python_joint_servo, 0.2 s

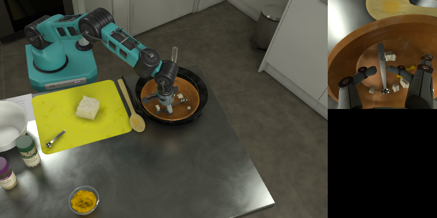R joints -36 53 58 -20 69 -135, 488 408 983, -9 9 -99, -98 -17 7, 20, tips 0 -18 107, 19 82 112, 0 16 109, -19 86 109. Camera 1238 61 2001, -57 26 -78, 32 94 9
arm.servo_j([-0.629, 0.923, 1.015, -0.351, 1.202, -2.355])
arm.gripper.move(0.020)
arm.move_thumb(0.000, -0.018, 0.107)
arm.move_index(0.019, 0.082, 0.112)
arm.move_middle(0.000, 0.016, 0.109)
arm.move_ring(-0.019, 0.086, 0.109)

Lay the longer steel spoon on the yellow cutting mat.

arm.servo_j([-0.628, 0.927, 1.027, -0.337, 1.187, -2.367])
arm.move_index(0.019, 0.084, 0.110)
arm.move_middle(0.000, 0.017, 0.110)
